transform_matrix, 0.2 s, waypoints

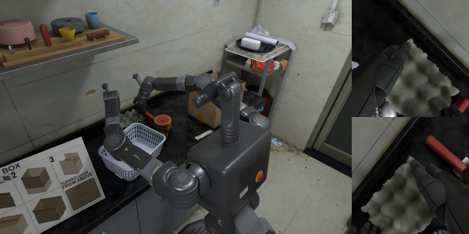R 735 -21 147, 25 75 -61, 33 -66 -68, 29, tips 55 104 74, 27 143 96, 4 153 102, -18 145 97, -40 123 85. L 737 22 147, 14 -79 -60, -42 -60 68, 30, tips 56 -104 74, 27 -143 97, 4 -153 102, -17 -145 98, -40 -122 85. Base. Camera -251 565 934, 57 -56 -60, -69 -72 2
right matrix: 0.910 0.328 0.255 0.735 0.026 -0.656 0.754 -0.021 0.415 -0.679 -0.605 0.147; gripper: 0.029; thumb: 0.055 0.104 0.074; index: 0.027 0.143 0.096; middle: 0.004 0.153 0.102; ring: -0.018 0.145 0.097; little: -0.040 0.123 0.085
left matrix: 0.898 -0.417 0.139 0.737 -0.156 -0.599 -0.785 0.022 0.411 0.684 -0.603 0.147; gripper: 0.030; thumb: 0.056 -0.104 0.074; index: 0.027 -0.143 0.097; middle: 0.004 -0.153 0.102; ring: -0.017 -0.145 0.098; little: -0.040 -0.122 0.085
base: 0.000 0.000 0.000

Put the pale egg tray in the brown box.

right matrix: 0.910 0.327 0.255 0.743 0.022 -0.654 0.757 -0.020 0.414 -0.683 -0.602 0.126; middle: 0.005 0.152 0.104; little: -0.039 0.121 0.087
left matrix: 0.899 -0.415 0.139 0.745 -0.154 -0.597 -0.787 0.021 0.410 0.686 -0.601 0.126; gripper: 0.029; middle: 0.005 -0.153 0.103; little: -0.040 -0.121 0.087
